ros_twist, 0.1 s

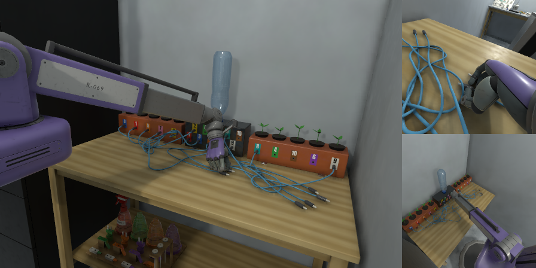R 613 -369 3, 12 -43 -90, -99 -8 -9, 0, tips 18 34 104, 19 58 104, 6 36 86, -9 32 79, -18 32 70. Base. Camera -315 -615 444, 89 35 -30, 38 -92 5

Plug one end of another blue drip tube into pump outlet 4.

twist: {linear: {x: 0.000, y: 0.000, z: 0.000}, angular: {x: 0.00, y: 0.00, z: 0.00}}
gripper: {position: 0.000}
thumb: {thumb_x: 0.000, thumb_y: 0.000, thumb_z: 0.000}
index: {index_x: 0.007, index_y: -0.014, index_z: -0.003}
middle: {middle_x: 0.000, middle_y: 0.000, middle_z: 0.000}
ring: {ring_x: 0.000, ring_y: 0.000, ring_z: 0.000}
little: {little_x: 0.000, little_y: 0.000, little_z: 0.000}
cmd_vel: {linear: {x: 0.000, y: 0.000}, angular: {z: 0.00}}
